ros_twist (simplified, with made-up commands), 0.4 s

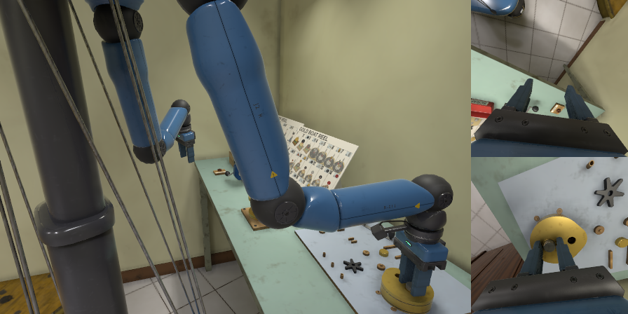R 453 -410 59, 0 0 -100, 54 84 0, 29. L 390 504 163, 11 10 -99, 2 99 10, 64. Base. Camera -166 -581 527, 58 76 -30, 79 -61 -3

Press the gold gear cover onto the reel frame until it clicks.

right_twist: {linear: {x: -0.001, y: 0.000, z: -0.002}, angular: {x: 0.00, y: 0.00, z: 0.00}}
right_gripper: {position: 0.000}
left_twist: {linear: {x: 0.000, y: 0.000, z: 0.000}, angular: {x: 0.00, y: 0.00, z: 0.00}}
left_gripper: {position: 0.064}
cmd_vel: {linear: {x: 0.000, y: 0.000}, angular: {z: 0.000}}
